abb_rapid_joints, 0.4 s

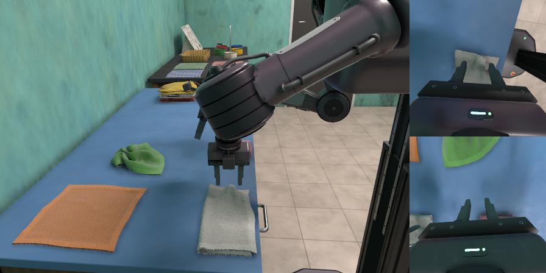R joints -7 -5 8 114 -4 -86 -8, 475 -249 865, 35 2 -94, 5 -100 -1, 32. L joints 64 18 -98 96 -66 -24 75, 360 -33 811, 1 -17 -99, -100 -4 0, 51. Torso joints 784. Base. Camera 324 715 1285, 12 -91 -41, -99 -12 -4
T_ROB_R: MoveAbsJ [-7.3,-5.4,8.0,113.5,-3.9,-85.5,-8.4], vmax, fine, tool0;
T_ROB_R: g_MoveTo 32.4;
T_ROB_L: MoveAbsJ [64.0,17.6,-97.9,95.7,-65.6,-24.1,74.6], vmax, fine, tool0;
T_ROB_L: g_MoveTo 51.4;
Set_torso [783.6];
Set_base [0.0,0.0,0.0];

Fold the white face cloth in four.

T_ROB_R: MoveAbsJ [-7.3,-5.4,8.1,113.4,-3.9,-85.4,-8.4], vmax, fine, tool0;
T_ROB_L: MoveAbsJ [63.5,23.5,-99.4,103.0,-64.6,-26.1,75.5], vmax, fine, tool0;
T_ROB_L: g_MoveTo 35.1;
Set_torso [784.4];
Set_base [0.0,-0.1,0.0];
